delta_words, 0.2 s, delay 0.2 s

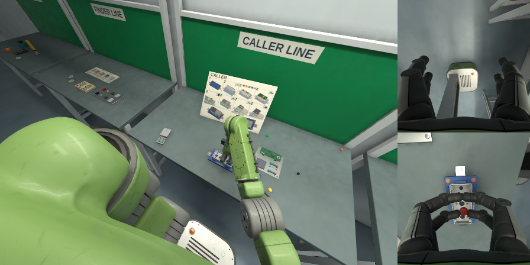R 161 672 359, 5 100 -3, -53 0 -85, 0, tips 18 -8 130, 18 5 130, -18 13 131, -18 -14 131. L -492 642 260, 0 100 0, 61 0 79, 126, tips 18 74 147, 18 -74 147, -18 -74 147, -18 74 147. Base. Camera 738, 0 78 62, 100 0 0

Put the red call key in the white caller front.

R left 41 down 25 away 33 tipaway 1t500501499i500497499m500496498r500504498 L right 0 tipaway 0 B500500500
